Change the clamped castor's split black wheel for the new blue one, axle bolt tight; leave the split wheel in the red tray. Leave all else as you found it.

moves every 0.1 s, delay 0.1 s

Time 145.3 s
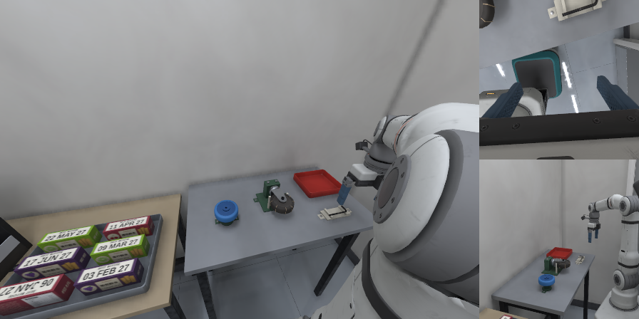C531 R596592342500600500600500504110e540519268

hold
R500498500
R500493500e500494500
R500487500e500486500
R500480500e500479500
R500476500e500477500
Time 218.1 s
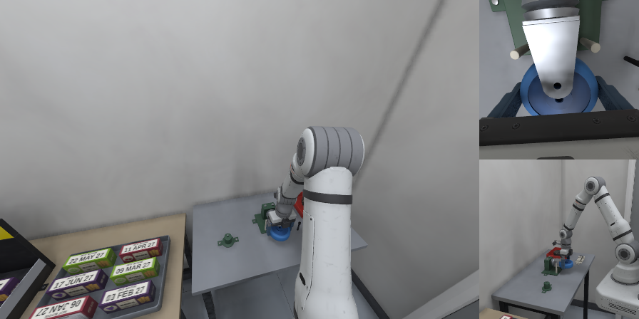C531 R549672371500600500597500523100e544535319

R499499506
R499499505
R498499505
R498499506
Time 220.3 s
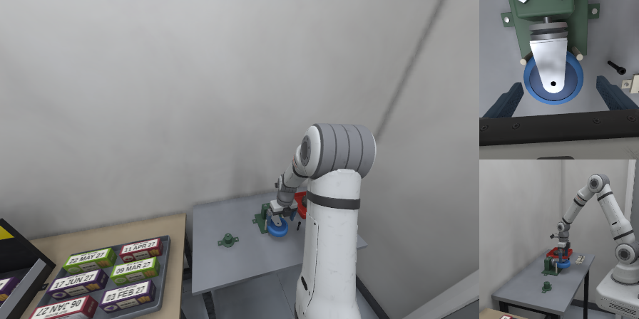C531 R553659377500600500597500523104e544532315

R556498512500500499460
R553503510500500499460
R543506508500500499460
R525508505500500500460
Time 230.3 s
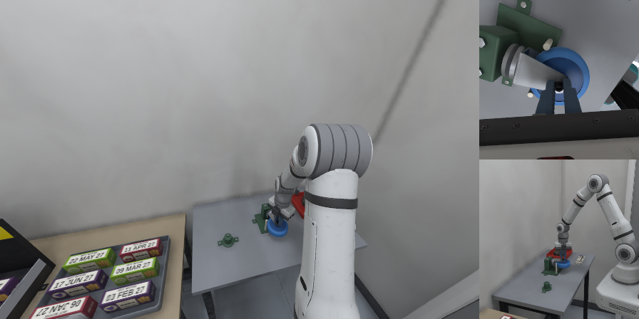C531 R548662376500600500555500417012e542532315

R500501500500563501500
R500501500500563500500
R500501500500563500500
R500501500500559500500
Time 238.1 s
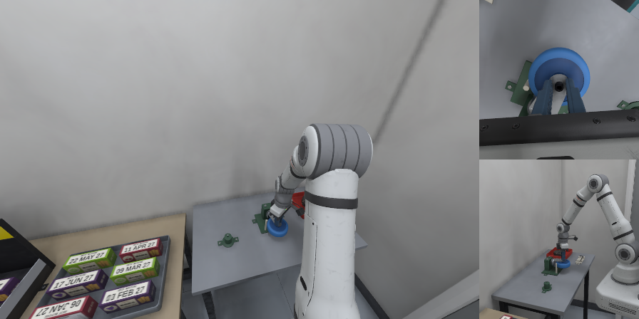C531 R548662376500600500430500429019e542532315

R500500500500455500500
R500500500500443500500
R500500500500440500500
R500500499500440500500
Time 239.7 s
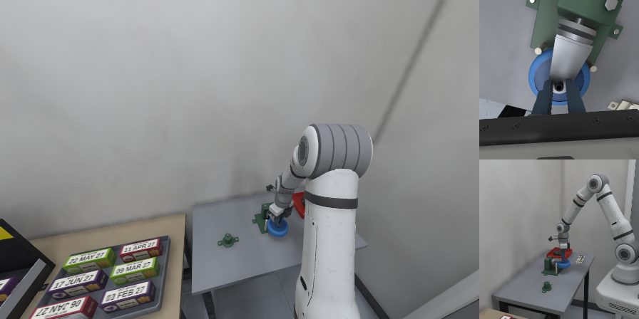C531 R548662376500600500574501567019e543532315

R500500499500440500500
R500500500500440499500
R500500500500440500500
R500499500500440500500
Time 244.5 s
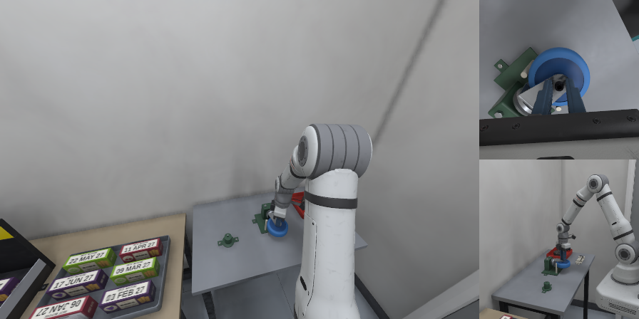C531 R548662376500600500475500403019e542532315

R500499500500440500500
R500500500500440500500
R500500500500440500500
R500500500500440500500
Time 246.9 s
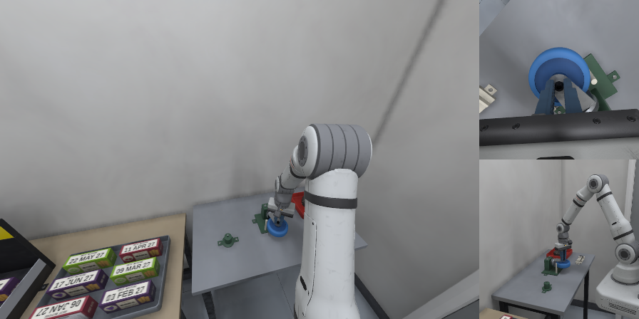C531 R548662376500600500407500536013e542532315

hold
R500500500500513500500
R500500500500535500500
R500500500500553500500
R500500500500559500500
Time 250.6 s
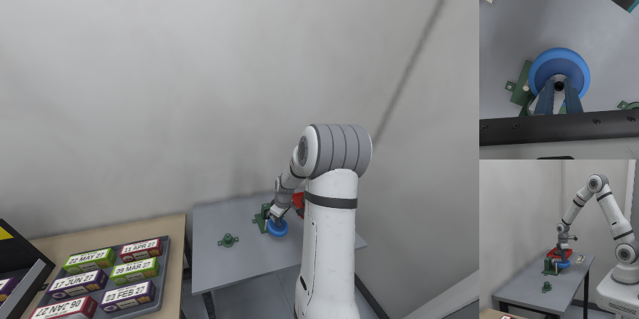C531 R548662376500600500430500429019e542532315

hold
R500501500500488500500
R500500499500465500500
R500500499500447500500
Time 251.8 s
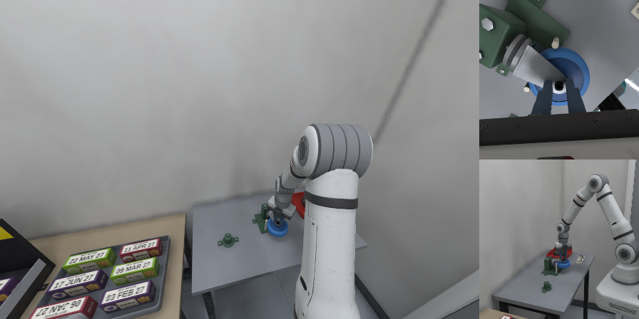C531 R548662376500600500585500448019e542532315

R500499500500439500500
R500500500500440500500
R500500500500440500500
R500500500500440500500
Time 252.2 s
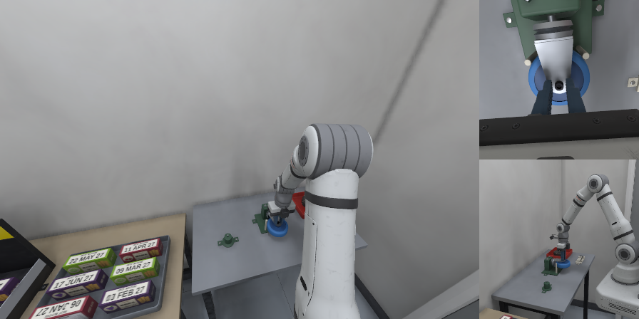C531 R548662376500600500595500530019e543532315

R500500499500440500500
R500500499501440500500
R500499500501440500500
R500499500500440499500
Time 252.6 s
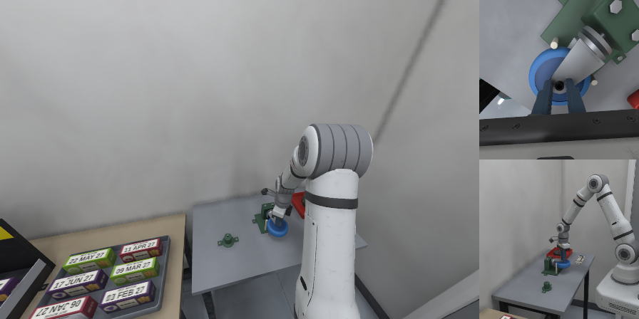C531 R548662375499600500540500592019e543532315

R500500500500440499500
R500500500500440500500
R500500500500440500500
R500500500500440500500
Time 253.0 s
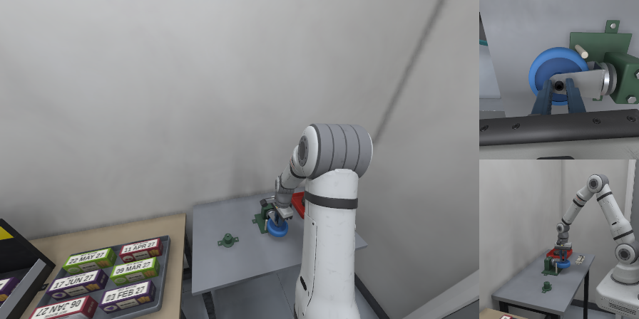C531 R548661376500600500457500590019e542532315

R500500500500440500500
R500499500500452500481
R500499500500475500500
hold
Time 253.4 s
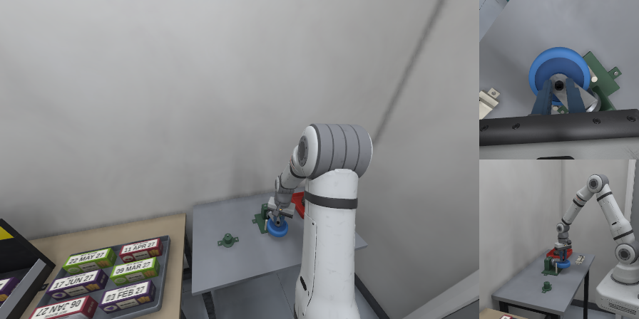C531 R548661376500600500408500538019e542532315

hold
R500500500
hold
R500500500500513501500
R500500500500535501500
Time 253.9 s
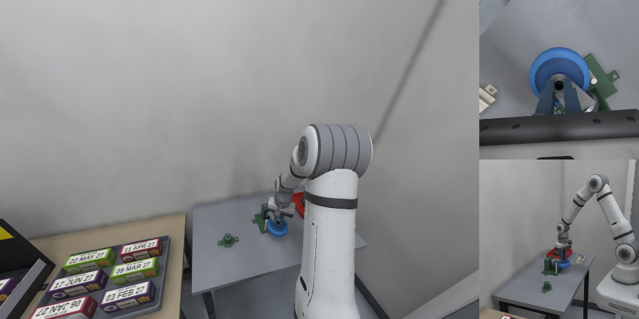C531 R548661376500600500407501537013e542532315

R500500500500553500500
R500500500500559500500
R500500500500560500500
R500500500500560500500
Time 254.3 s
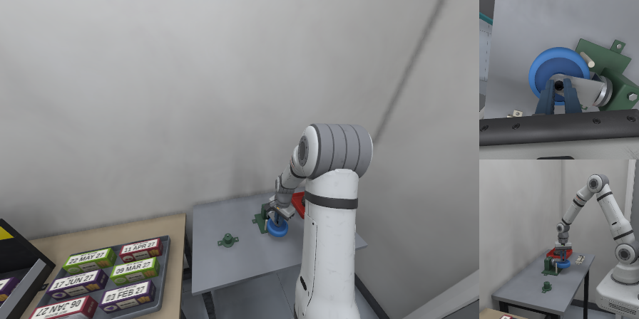C531 R548661376500600500447500585013e543532314

R500500500500560500500
R500500500500560500500
R500500500500560500500
R500500500499560500500
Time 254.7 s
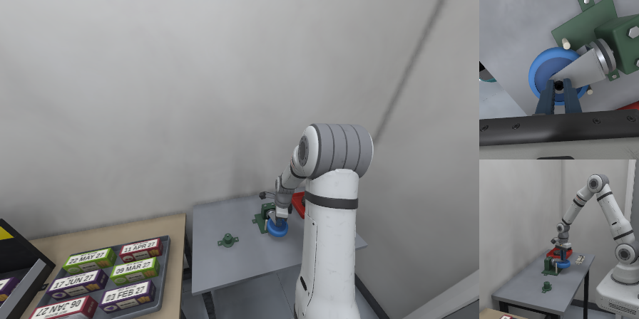C531 R548661376500600500529500596013e542532314

R500500499499560500500
R500500499500560500500
R500500499500560500500
R500500499500560500500
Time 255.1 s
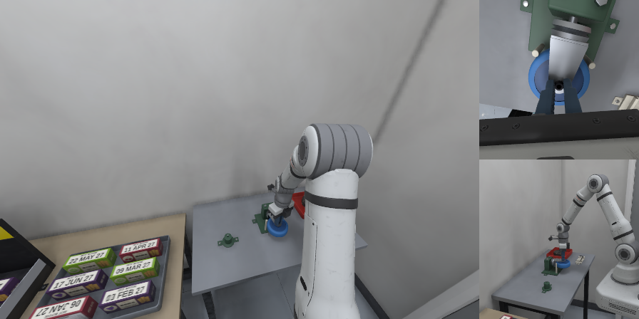C531 R548661376500600500591500542013e542532314

R500500499500560500500
R500500499500561501500
R500500499500561501500
R500500499500560500500
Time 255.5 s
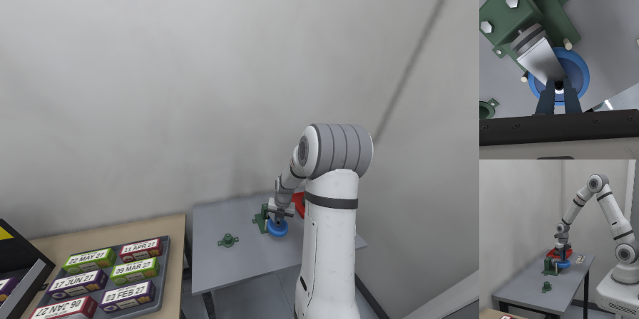C531 R548662376500600500591500459013e542532314

R500500499499560500500
R500500499499560501500
R500500499500560501500
R500500500500560500500
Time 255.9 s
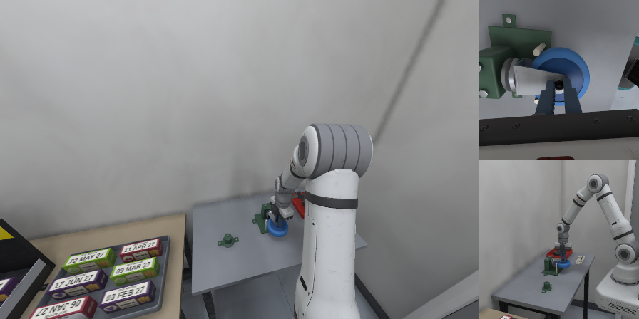C531 R548662376500600500529500404013e542532314

R500500500500560500500
R500500500500560500500
R500500500500548500511
R500500500500525500500
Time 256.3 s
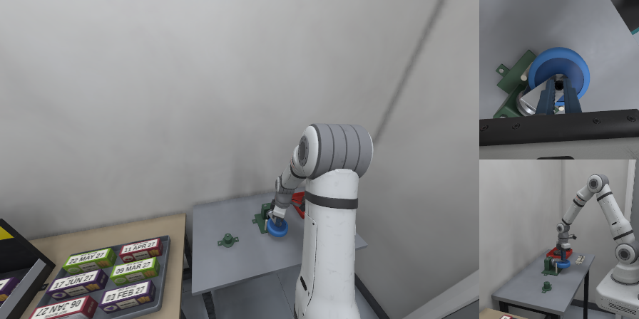C531 R548662376500600500447500415012e542532314

R500500500500508500500
hold
hold
hold
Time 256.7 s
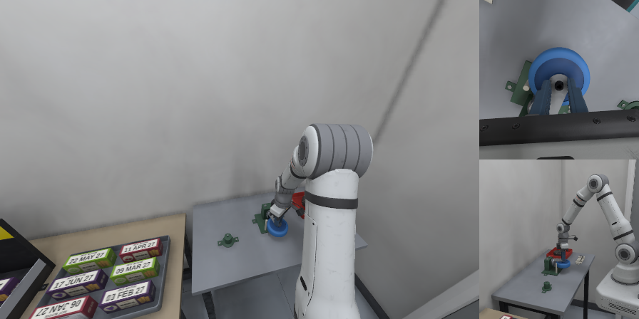C531 R548662376500600500429500429023e542532315

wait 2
R500492500
R501484499500501500490
R509477498502509501500
R519477497504519502500
R533486495507533504500
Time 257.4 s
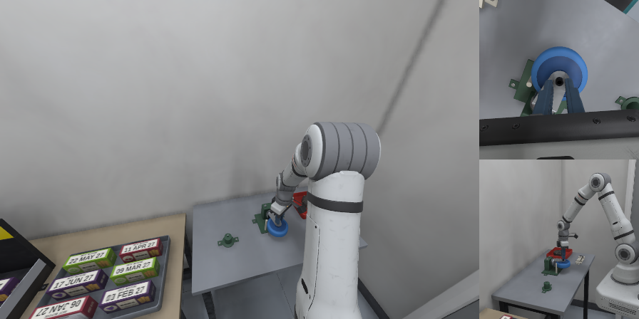C531 R550656375500600501426501432013e543530310

R542497493509544506500
R548503492510549508500
R549504492510549510500
R549503492509549512500
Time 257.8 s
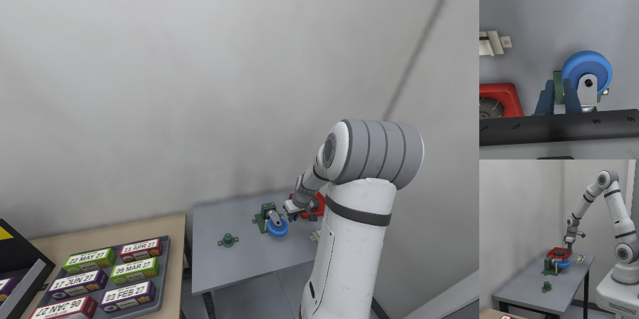C531 R565653373496599514402498482013e549527303

R549503493508549514500
R549503492508548516500
R549503492508547518500
R547504492507545520500
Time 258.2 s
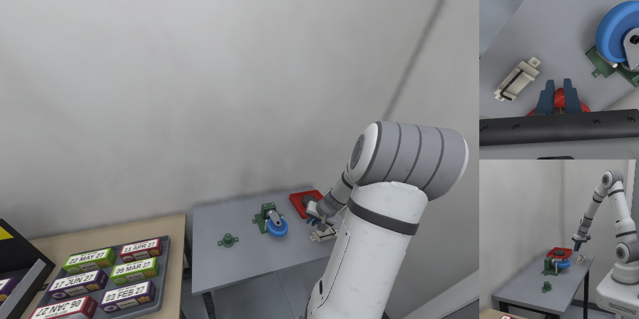C531 R585655369492595531415477548013e559527300

R544507494506542520500
R537513495505534518500
R528520496504526514500
R517528498502515508500
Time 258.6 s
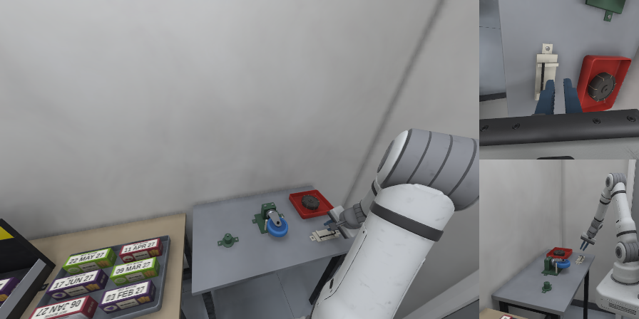C531 R603658367489588545465454581013e571531300

R507533499501506503500
R501528500
R500519500
R500508500
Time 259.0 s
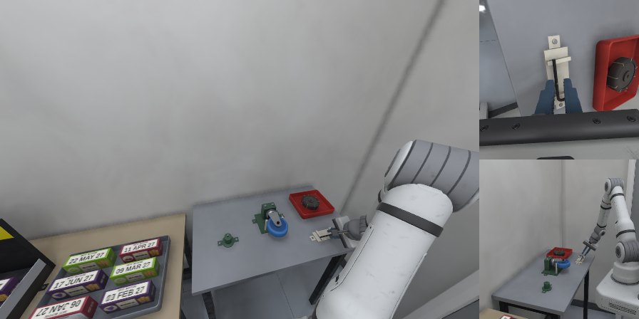C531 R608670366488587549480450584013e581538305

R500503500500501500500
hold
hold
R499503501
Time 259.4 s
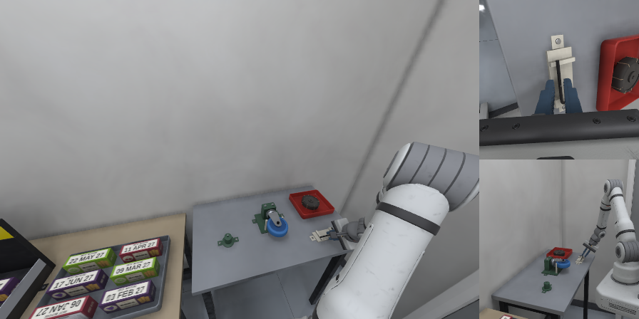C531 R608672366489587549481450584013e582539307

R499507504
R498512507
R498515509
R498515508
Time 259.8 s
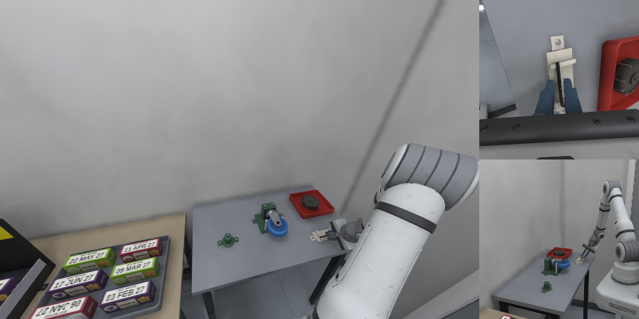C531 R607675367489587549481450584013e583541309

R499512507
R499508504
R499505503
hold
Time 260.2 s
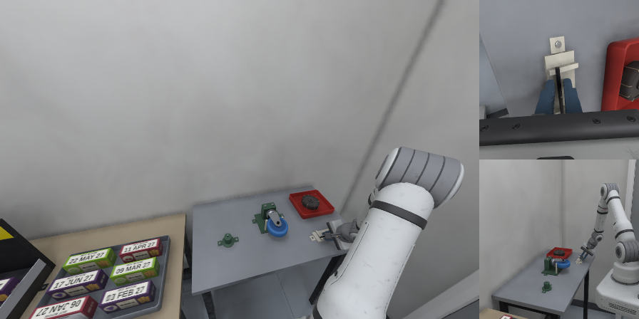C531 R607680370489587549481450584013e585545313

hold
hold
R500500500500500500487
hold
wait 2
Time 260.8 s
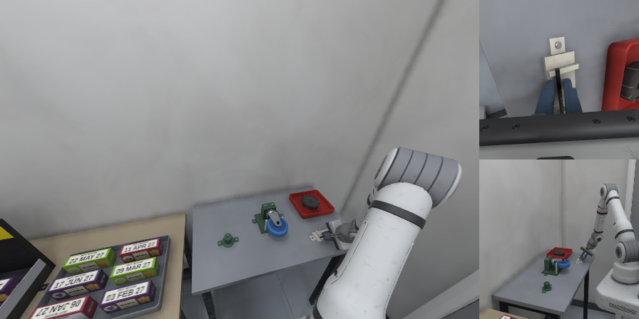C531 R607681370489587549481450584010e585545314

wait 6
R500501500
hold
hold
R500489500
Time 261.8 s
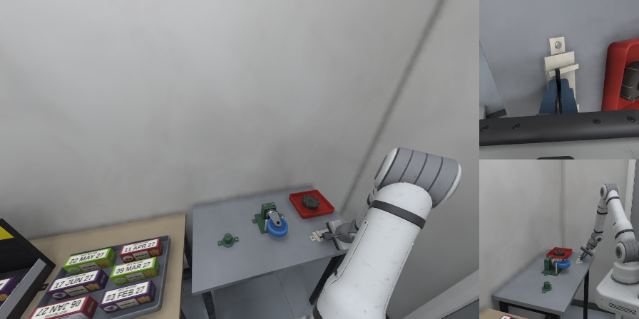C531 R607681371489587549480450584006e585545314

R500475500
R500455500
R499444499
R499449499
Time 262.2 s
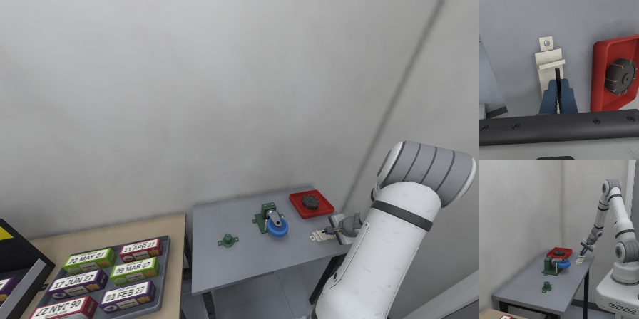C531 R607668371489587549481450584006e580539308

R499463500
R501481501
hold
hold
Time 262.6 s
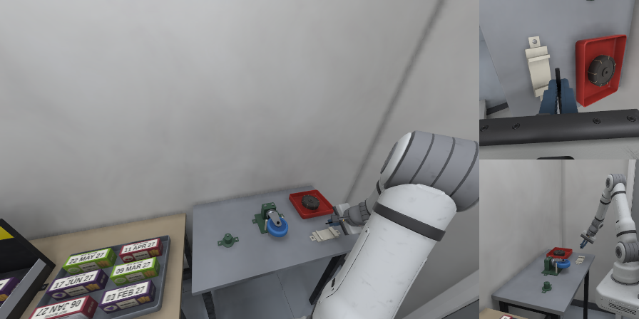C531 R607655371489587549481450584006e572531300

R500500500
R499500500500499499500
R496499501500494498500
R492499503501486496500
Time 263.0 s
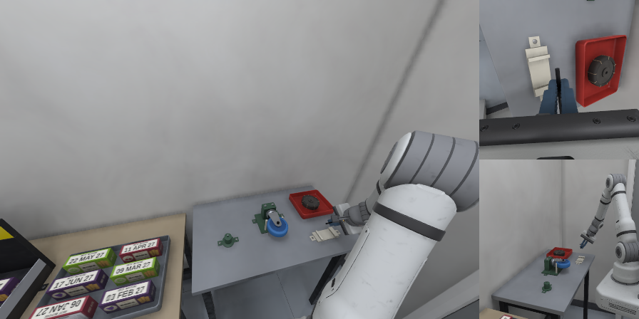C531 R606655371489587548479450584006e572531300

R486497505502472492500
R480497507504460489500
R476496508506453488500
R474496509508450488500
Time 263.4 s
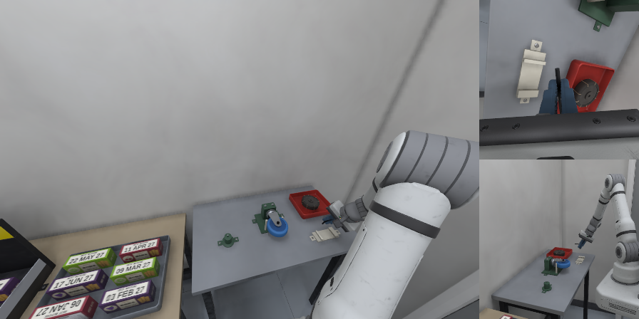C531 R600654373479587545440452564006e571532301

R474495509510449489500
R474495509512449490500
R474495508515449491500
R473495508517449492500
